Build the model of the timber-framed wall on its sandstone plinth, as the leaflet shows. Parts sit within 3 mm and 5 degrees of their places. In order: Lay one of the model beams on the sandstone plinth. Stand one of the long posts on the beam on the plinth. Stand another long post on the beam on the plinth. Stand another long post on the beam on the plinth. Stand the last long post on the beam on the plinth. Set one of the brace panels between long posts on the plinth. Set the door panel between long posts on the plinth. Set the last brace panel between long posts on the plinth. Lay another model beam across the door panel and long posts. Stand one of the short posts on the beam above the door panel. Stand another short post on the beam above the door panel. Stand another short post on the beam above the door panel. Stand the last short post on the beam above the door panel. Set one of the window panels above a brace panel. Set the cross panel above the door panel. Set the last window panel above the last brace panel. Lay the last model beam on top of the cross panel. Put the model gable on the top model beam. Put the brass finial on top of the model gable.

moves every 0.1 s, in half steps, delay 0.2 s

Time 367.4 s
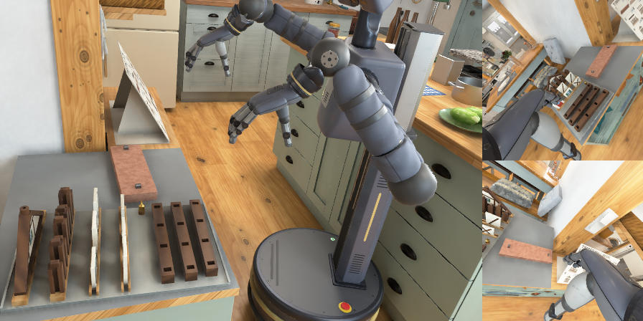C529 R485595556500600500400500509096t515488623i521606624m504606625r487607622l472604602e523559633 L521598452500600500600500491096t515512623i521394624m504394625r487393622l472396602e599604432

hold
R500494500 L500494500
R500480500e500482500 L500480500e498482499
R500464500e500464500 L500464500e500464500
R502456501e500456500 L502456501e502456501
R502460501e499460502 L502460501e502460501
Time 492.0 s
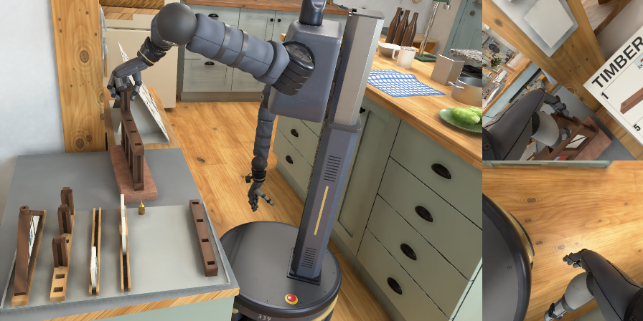C529 R558783656559574469440567544096t515488623i521606624m504606625r487607622l472604602e549652669 L422626563498600495599503515023t515473624i524438624m508431625r490457556l478458551e468552495

Li500497500m499500500l501500503
L500490500r500499503l500500503
L500472500i500499500r500500502l500500502
L501450498r500500502
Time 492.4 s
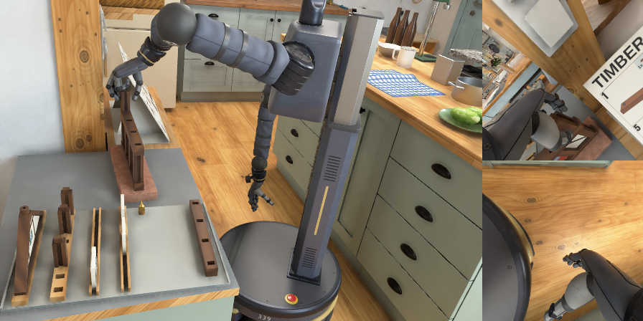C529 R558783656559574469440567544096t515488623i521606624m504606625r487607622l472604602e549652669 L422626563498600495599503515037t515479624i524428625m507426625r490459563l478460556e468552495

L500428496
L501424481r500501501l501500501
L500442460500498500500r500501501
L499472434
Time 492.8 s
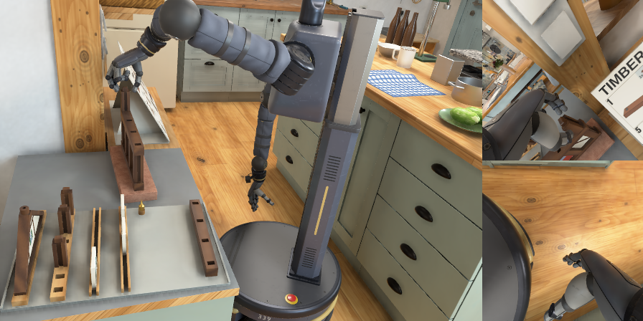C529 R558783656559574469440567544096t515488623i521606624m504606625r487607622l472604602e549652669 L422617563497600495599503515038t515480624i524427625m507426625r490459565l478460558e470548493

L497500409502498501500l500501501e542502428
L498518397503498499500e547512419
L497524394501496498500e551510425
L497526394
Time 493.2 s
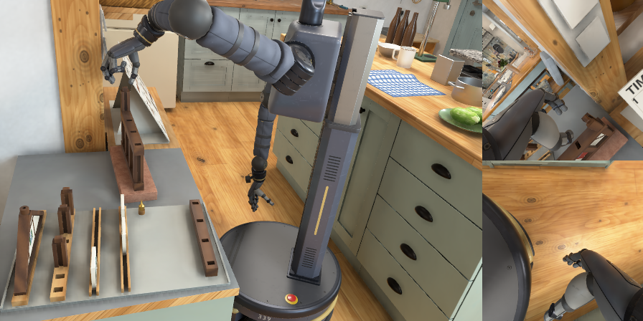C529 R558783656559574469440567544096t515488623i521606624m504606625r487607622l472604602e549652669 L421609550497600496599503516038t515480624i524427625m507426625r490460566l479460559e478545481

L498524397500498500500
L499524395502498501500
L497526394500496500500
L497526394500496500500
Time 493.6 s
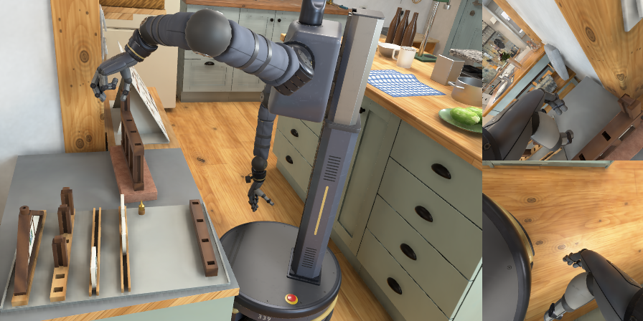C529 R558783656559574469440567544096t515488623i521606624m504606625r487607622l472604602e549652669 L421615525498600497598503518038t515480624i524427625m507426625r490460566l478461560e492553461

L496526396
L497524394500498500500
L497524394501496498500
L499526395
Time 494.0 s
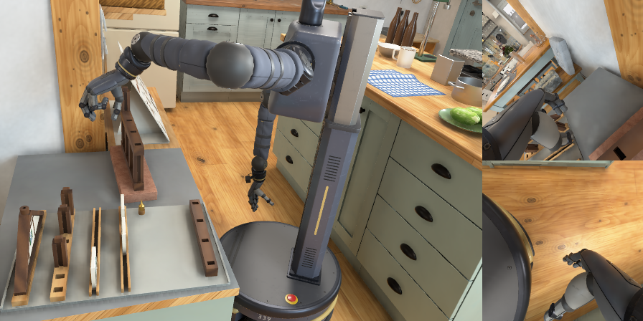C529 R558783656559574469440567544096t515488623i521606624m504606625r487607622l472604602e549652669 L420620505498600498598502520038t515480624i524427625m507426625r490460566l478461560e501562452

L499526395500498500500
L497524394500496500500
L497524394
L496526396500498500500
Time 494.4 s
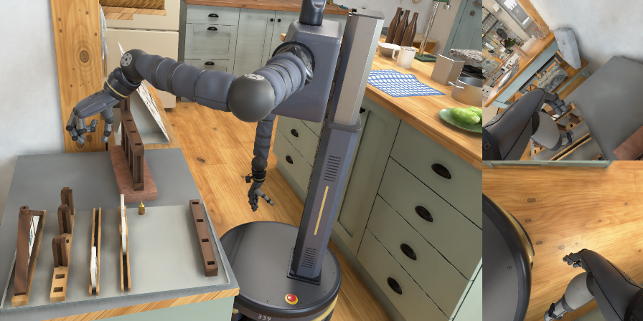C529 R558783656559574469440567544096t515488623i521606624m504606625r487607622l472604602e549652669 L420626482499600498598501521038t515480624i524427625m507426625r490460566l478461560e513575445

L498526397502498501500e529532492
L499524395502496501500e523522496
L499524395500496500500
L496524396
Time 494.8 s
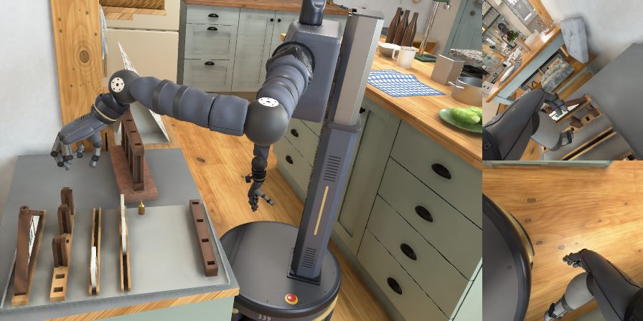C529 R558783656559574469440567544096t515488623i521606624m504606625r487607622l472604602e549652669 L419631460499600500597501523038t515480624i524427625m507426625r490460566l478461560e521584443

L496526396500498500500
L496536407
L497548427500498500500
L498552452
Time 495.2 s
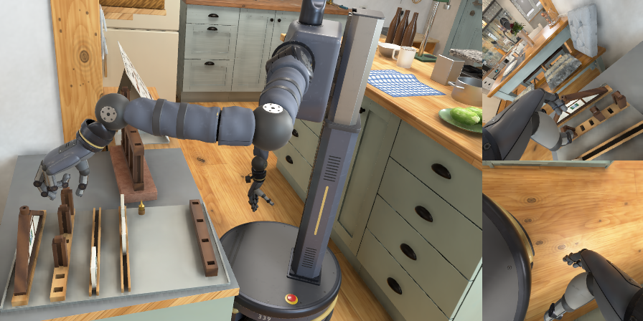C529 R558783656559574469440567544096t515488623i521606624m504606625r487607622l472604602e549652669 L419636437499600500597500525038t515480624i524427625m507426625r490460566l478461560e523586442

L500548477
L498536493
L500524500
L499512502
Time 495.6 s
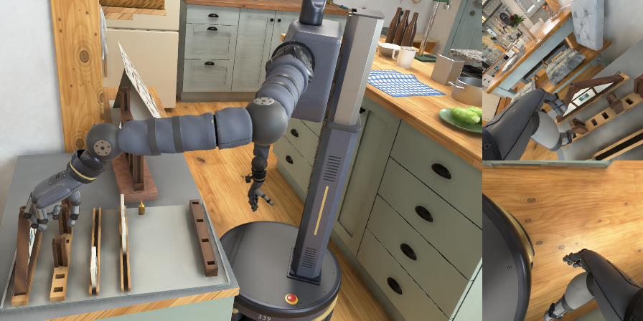C529 R558783656559574469440567544096t515488623i521606624m504606625r487607622l472604602e549652669 L418647426500600501597500526038t515480624i524427625m507426625r490460566l478461560e520583443

L499504502500498500500
hold
hold
hold
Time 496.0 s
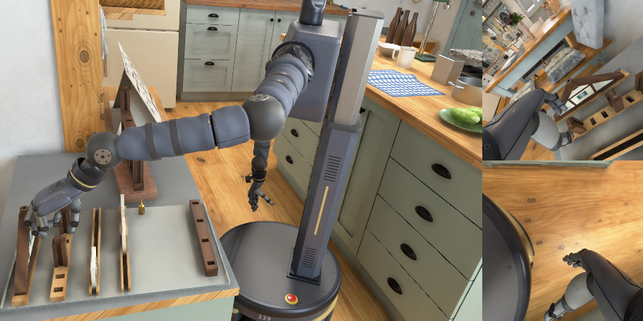C529 R558783656559574469440567544096t515488623i521606624m504606625r487607622l472604602e549652669 L418650426500600500596500527038t515480624i524427625m507426625r490460566l478461560e518582443

hold
L502514501
L502528501
L500538500
L498542499
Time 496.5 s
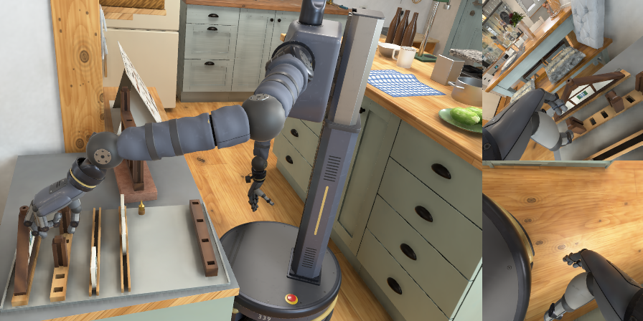C529 R558783656559574469440567544096t515488623i521606624m504606625r487607622l472604602e549652669 L418651426500600500596500527038t515480624i524427625m507426625r490460566l478461560e518582443

L500542500
L500536500t500497500i500503500m500504500
L500528500t500489500i500511500m500512500
L500518500t500489500
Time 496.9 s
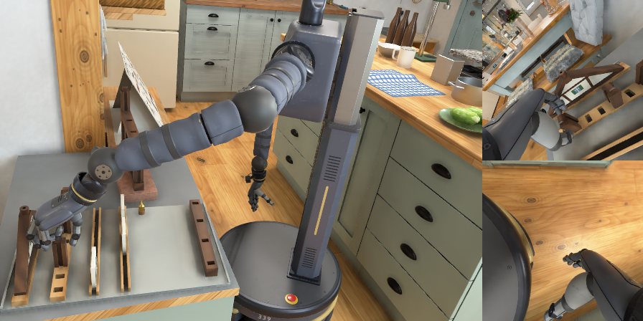C529 R558783656559574469440567544096t515488623i521606624m504606625r487607622l472604602e549652669 L418660426500600500596500527038t515480624i524427625m507426625r490460566l478461560e513578445

L500508500t501498500i500501500m500501499
Lt501491498i499502499m499503498r500499498l501500498
Lt502481494i499507498m499508496r500500497
Lt502477492i498511497m499511496r500500497l501500497
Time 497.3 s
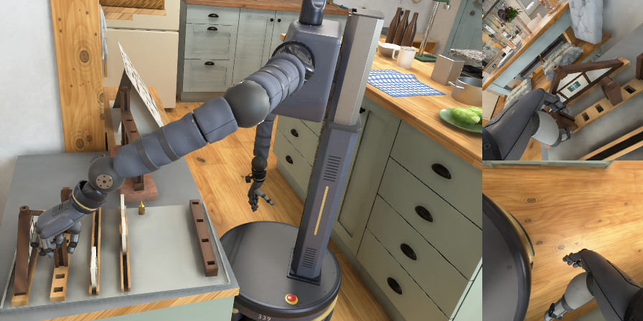C529 R558783656559574469440567544096t515488623i521606624m504606625r487607622l472604602e549652669 L418664426500600500596500527024t515473625i524434625m507435626r490460566l478461560e510577446

Lr500500497
Lt502478492i499513496m500513495r500500497l501500497
L500498500i499513496r500500497
L499482502r500500497l500500498
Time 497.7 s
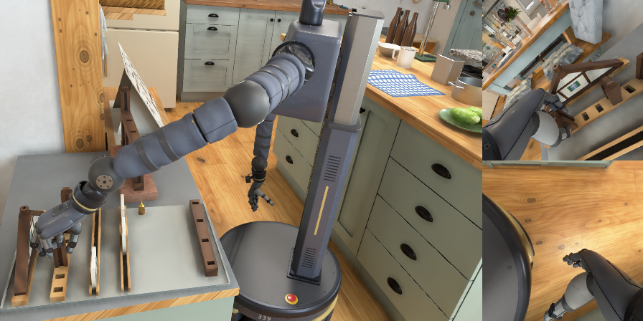C529 R558783656559574469440567544096t515488623i521606624m504606625r487607622l472604602e549652669 L418664426500600500596500527020t515470624i523434625m506435625r490460562l479461557e510577446

L500460506r500499497l500500498
L503436520
L505422538r500499498l500499498
L508428565
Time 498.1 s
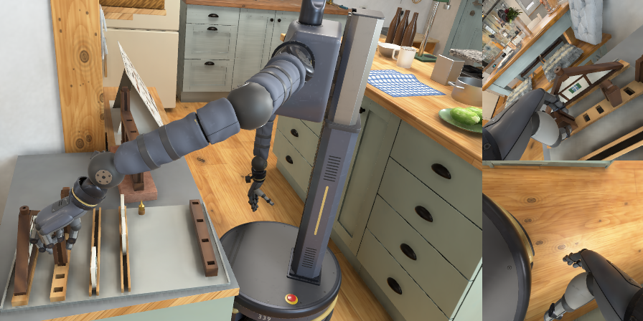C529 R558783656559574469440567544096t515488623i521606624m504606625r487607622l472604602e549652669 L418660426500600500596500527020t515470624i524435625m507435625r490460559l479461554e513578445

L508444586498498499500
L510458600m499512496r500499499l500499499
L510464606500498500500
L511468607500496500500
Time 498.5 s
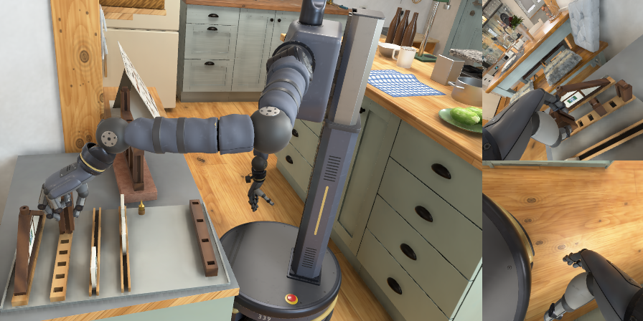C529 R558783656559574469440567544096t515488623i521606624m504606625r487607622l472604602e549652669 L419646439499600500596501528020t515470624i524435625m507435625r490459557l479460552e523589443

L511470607t501478492r499498499l500499500
L511470609501498498500
L511470609501498498500
L511470607500498500500
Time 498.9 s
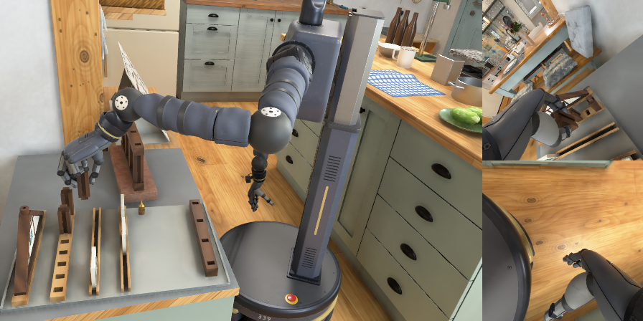C529 R558783656559574469440567544096t515488623i521606624m504606625r487607622l472604602e549652669 L422639462499600499595501530020t515470624i524435625m507435625r490458556l478459551e522588443

L511470607502498501500e451430518
L511470607503496499500e443426526
L511470609e435422538
L509470608500498500500e434420546
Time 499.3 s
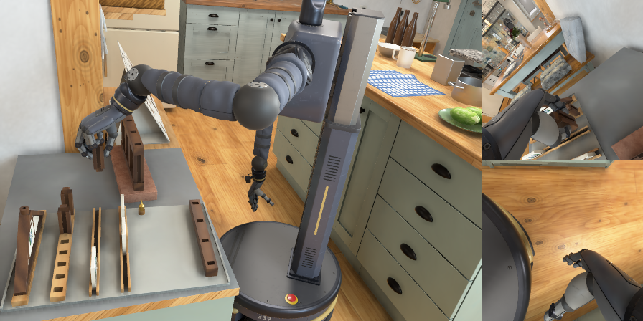C529 R558783656559574469440567544096t515488623i521606624m504606625r487607622l472604602e549652669 L424632484499600499595501531020t514470624i524435625m507435625r490457556l478458551e513575445

L511470607500498500500e435422555
L511468607500498500500e436428564
L511468607500496500500e436436570
L511468609
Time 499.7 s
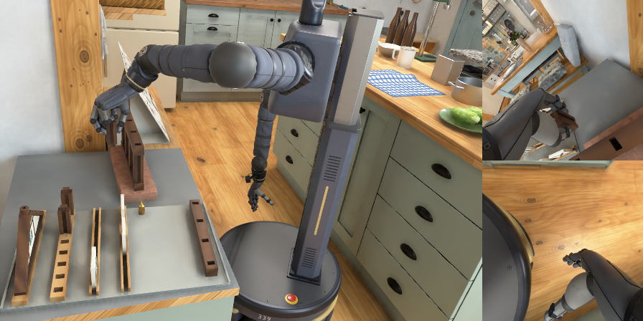C529 R558783656559574469440567544096t515488623i521606624m504606625r487607622l472604602e549652669 L426626507499600499594501533020t514470624i524435625m507435625r490457556l478458551e499558454

L510470606
L509476595501498498500
L509484580e461480564
L506504553502498501500e469500542
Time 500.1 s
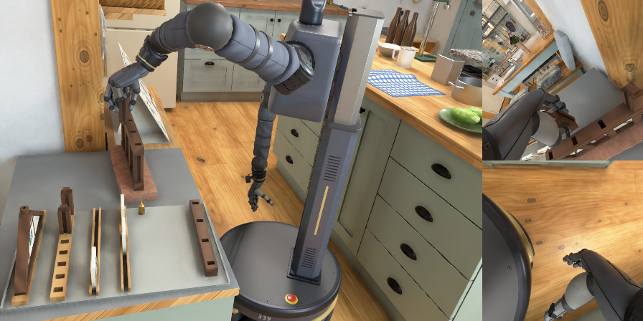C529 R558783656559574469440567544096t515488623i521606624m504606625r487607622l472604602e549652668 L429620530499600498594501535020t514470624i524435625m507435625r490457556l478458551e486545471

L502520529e478508526
L500524511e486506514
L499518502e492508505
L500508500
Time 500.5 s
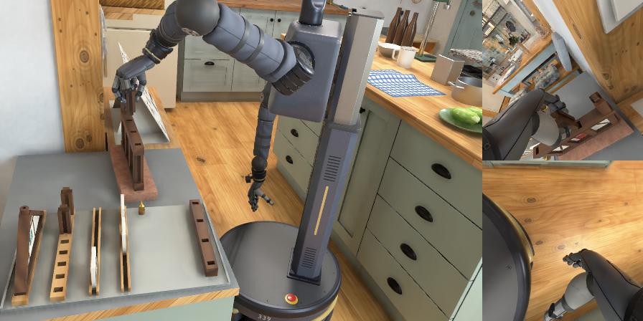C529 R558783656559574469440567544096t515488623i521606624m504606625r487607622l472604602e549652669 L430620543499600499593501537020t514470624i524435625m507435625r490457556l478458551e479543482

hold
hold
hold
L500500500
hold
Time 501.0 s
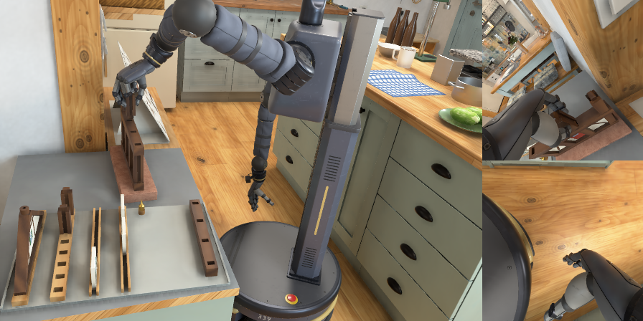C529 R558783656559574469440567544096t515488623i521606624m504606625r487607622l472604602e549652668 L430622543499600499593501537020t514470624i524435625m507435625r490457556l478458551e478543482

hold
L498500499497500501500
L496502500495502502500
L496506500495502502500
L498508499
L500510500
L500510500
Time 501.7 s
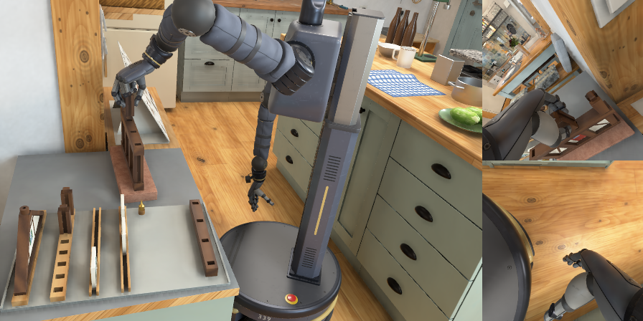C529 R558783656559574469440567544096t515488623i521606624m504606625r487607622l472604602e549652668 L429623543498600497593503536020t514470624i524435625m507435625r490457556l478458551e478543483

L500510500
L499510502
L499512502
L498512499
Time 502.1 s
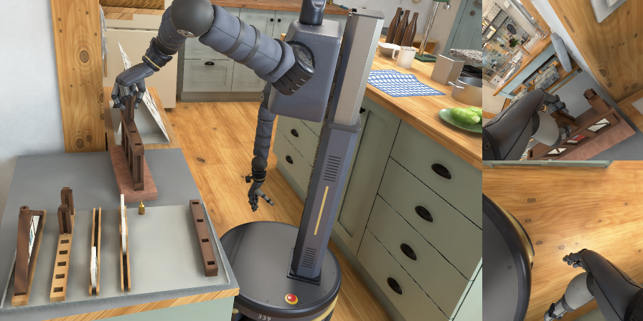C529 R558783656559574469440567544096t515488623i521606624m504606625r487607622l472604602e549652668 L429625543498600496593503536020t514470624i524435625m507435625r490457556l478458551e477544484

L501508498
L500504500
hold
hold
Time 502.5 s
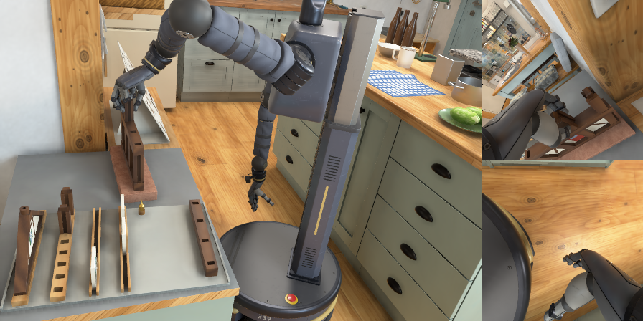C529 R558783656559574469440567544096t515488623i521606624m504606625r487607622l472604602e549652668 L429627543498600496593503536020t514470624i524435625m507435625r490457556l478458551e476545484

hold
L500502500t502488497i499506499m499506498
Lt500499500i500501500m500501500
Lt500501500i500499500m500499500
Lt500502500i500497500m500497500
Lt500503500i500496500m500496500
Lt501507500i500493500m500493500r500501502l500501501
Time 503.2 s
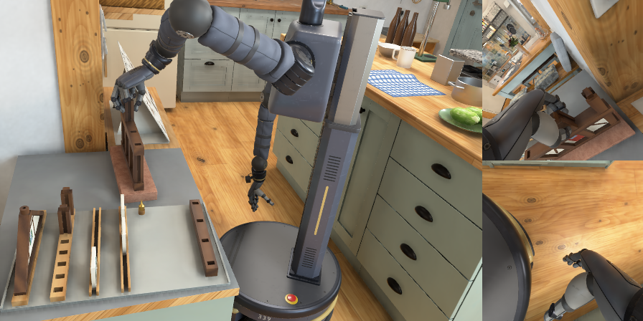C529 R558783656559574469440567544096t515488623i521606624m504606625r487607622l472604602e549652668 L429627543498600496593503536023t514472624i524434625m506434626r490457556l478458551e476545484

Li500496500m500495500r501504504l500500503
Lr500501505l500501503
L500496500r500501503l501502506
L500480500i500499500r500499504
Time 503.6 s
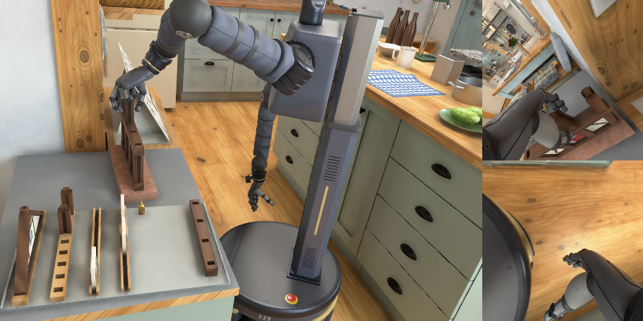C529 R558783656559574469440567544096t515488623i521606624m504606625r487607622l472604602e549652668 L429627543498600496593503536036t514478624i524427625m506427626r490459558l478459552e476545485

L501460498l500500503
L501436496r500500503l500500502
L499422491r500500502l501500501
L493434472500502500500e533490463
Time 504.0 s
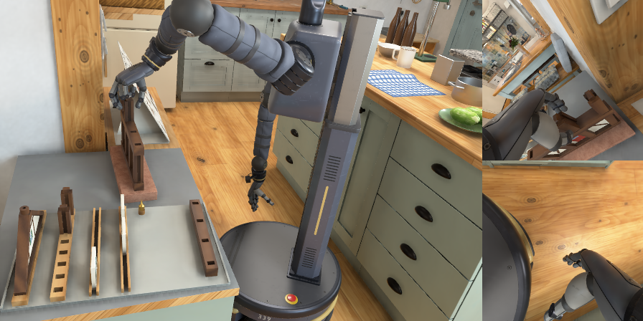C529 R558783656559574469440567544096t515488623i521606624m504606625r487607622l472604602e549652668 L429623543498600496593503536038t514480624i524427625m506427626r490459563l478461558e477543484

L490462447r500501501
L483496421501502498500r500501501
L480522405501504498500
L480534399
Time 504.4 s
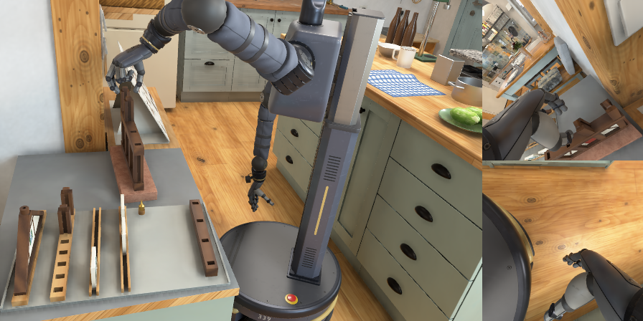C529 R558783656559574469440567544096t515488623i521606624m504606625r487607622l472604602e549652669 L428610538498600496594503535038t514480624i524426625m506427626r490459565l479461559e484541476

L478536398500504500500
L478536398500504500500e548566435
L478536398500504500500
L479536396502504501500
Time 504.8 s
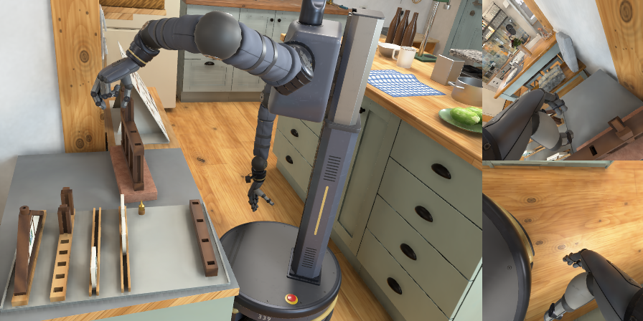C529 R558783656559574469440567544096t515488623i521606624m504606625r487607622l472604602e549652669 L423616517499600497595502532038t514480624i524426625m506427626r490460566l479461559e494550461

L480536399
L480536399500502500500
L478534398501504498500
L478534398501504498500
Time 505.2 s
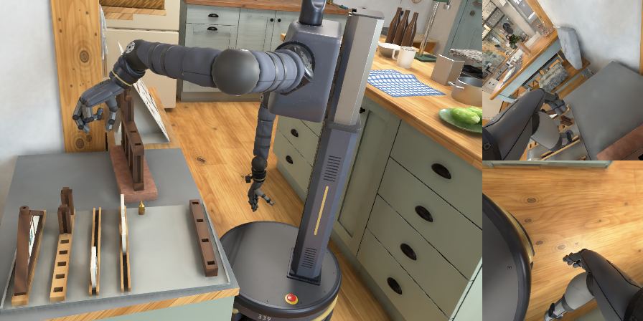C529 R558783656559574469440567544096t515488623i521606624m504606625r487607622l472604602e549652669 L419624495499600498595501530038t514480624i524426625m506427626r490460566l479461559e504564450

L478536398500504500500
L480538399
L481538401500502500500
L484548417500504500500
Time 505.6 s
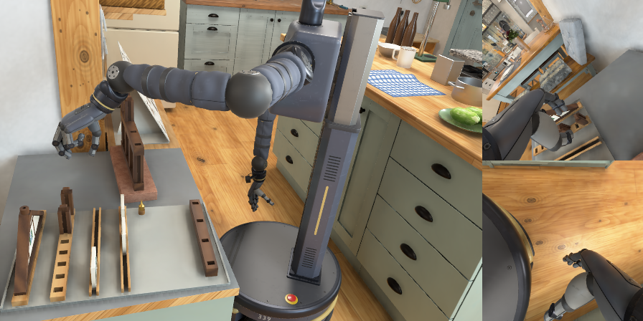C529 R558783656559574469440567544096t515488623i521606624m504606625r487607622l472604602e549652669 L414631473500600499596500527038t514480624i524426625m506427626r490460566l479461559e511573446

L487558438
L492556465
L497544486
L501530498
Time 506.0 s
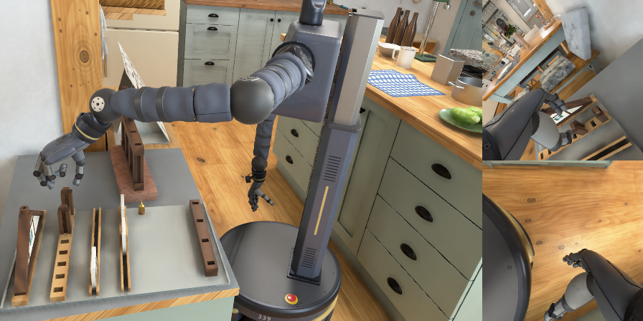C529 R558783656559574469440567544096t515488623i521606624m504606625r487607622l472604602e549652669 L411642455500600500597500525038t514480624i524426625m506427626r490460566l479461559e511574446

L500520500
hold
hold
hold
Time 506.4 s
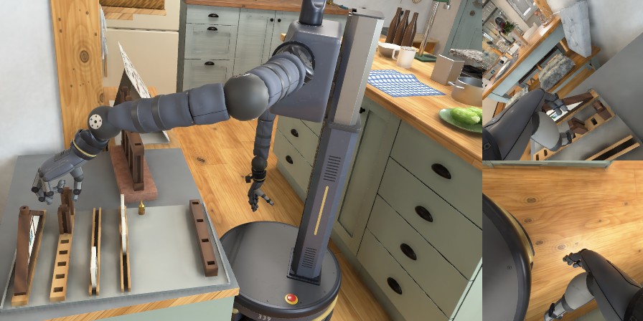C529 R558783656559574469440567544096t515488623i521606624m504606625r487607622l472604602e549652669 L410649453500600499597500525038t514480624i524426625m506427626r490460566l479461559e509573447

L502500501
hold
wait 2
L502512501502498501500
L504524501
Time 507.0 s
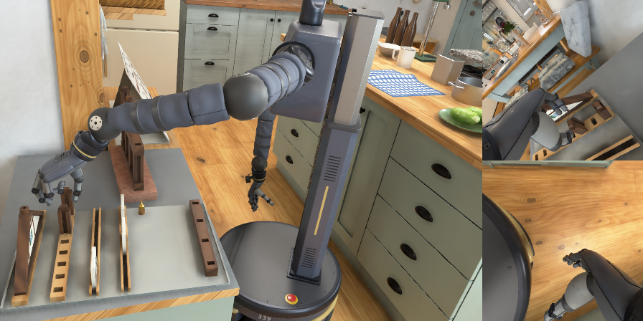C529 R558783656559574469440567544096t515488623i521606624m504606625r487607622l472604602e549652669 L410650453500600499597500525038t514480624i524426625m506427626r490460566l479461559e509573447

L504538501
L500546500e474486514
L500546500e466484517
L499538502t501497500i500504500m500505499e468484518
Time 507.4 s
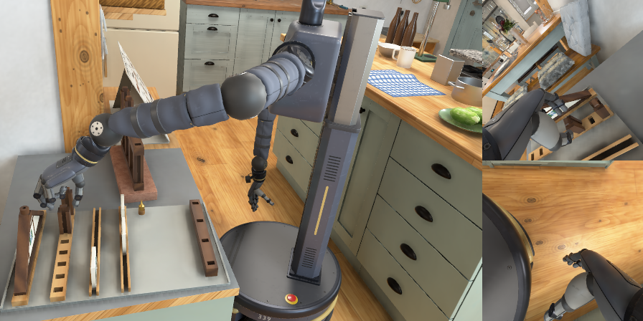C529 R558783656559574469440567544096t515488623i521606624m504606625r487607622l472604602e549652669 L411654453500600500597500526038t514480624i524426625m506427626r490460566l479461559e507573447

L500528500t501489500i500511500m500512499
L501518498i500511500m500511500
Lt500498500i500501500m500501500
Lt500491497i499503498m500503498r500500499l500500499
